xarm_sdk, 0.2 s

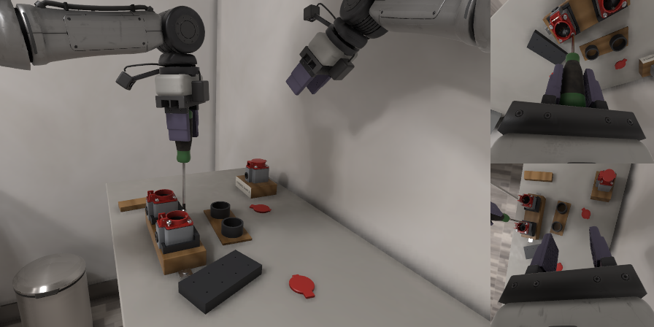R 294 -176 346, 29 60 -74, 91 -42 1, 50. L 140 15 252, 0 -5 -100, 99 10 0, 29. Base. Camera -353 -271 372, 91 30 -30, 33 -94 4
right.set_servo_cartesian([293.7, -175.7, 345.9, 179.6, -41.9, 65.3])
right.set_gripper_position(450)
left.set_servo_cartesian([140.3, 15.3, 252.5, -179.9, 3.2, 95.9])
left.set_gripper_position(260)
base.move(0.0, 0.0, 0.0)

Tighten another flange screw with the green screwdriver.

right.set_servo_cartesian([293.6, -175.7, 345.9, 179.6, -41.9, 65.3])
left.set_servo_cartesian([139.7, 15.2, 249.5, -180.0, 3.7, 64.8])
left.set_gripper_position(0)
base.move(-0.1, -0.2, 0.0)
